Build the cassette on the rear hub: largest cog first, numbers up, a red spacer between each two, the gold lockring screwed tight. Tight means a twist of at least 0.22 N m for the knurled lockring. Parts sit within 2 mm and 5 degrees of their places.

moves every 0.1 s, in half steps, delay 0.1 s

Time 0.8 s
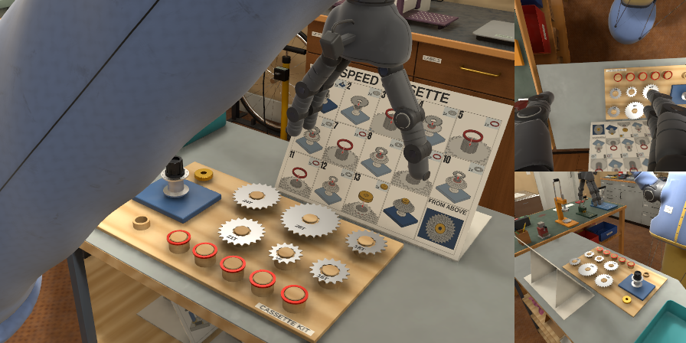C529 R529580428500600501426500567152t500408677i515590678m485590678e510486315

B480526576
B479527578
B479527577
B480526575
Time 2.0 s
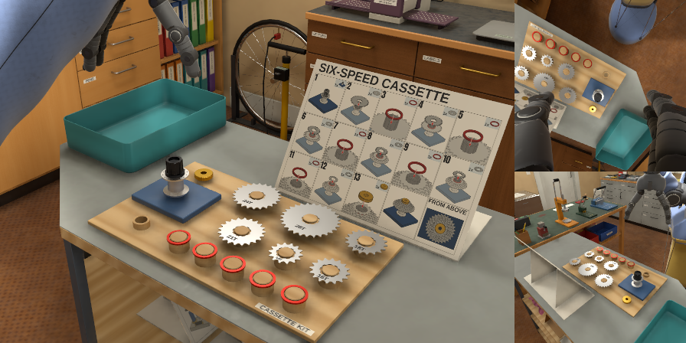C529 R451580498500600500403500522152t500408677i515590678m485590678e487486392

hold
hold
hold
hold
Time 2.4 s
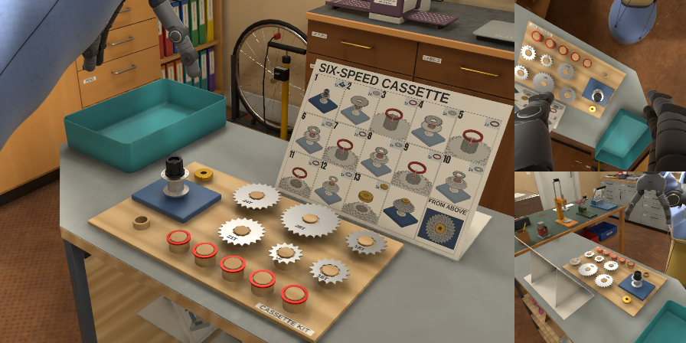C529 R451580498500600501403500522152t500408677i515590678m485590678e487486393

hold
hold
hold
hold
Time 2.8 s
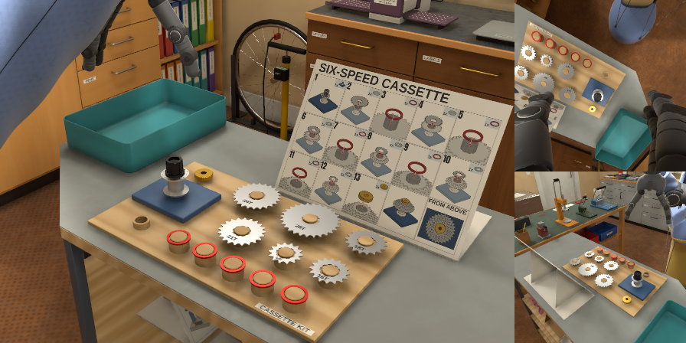C529 R451580498500600501403500522152t500408677i515590678m485590678e487486393

hold
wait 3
R510500497e493492491
R527502498t500504500i500496500m500496500e486484484
R549506497500498500500t500512500i500488500m500488500e498496484
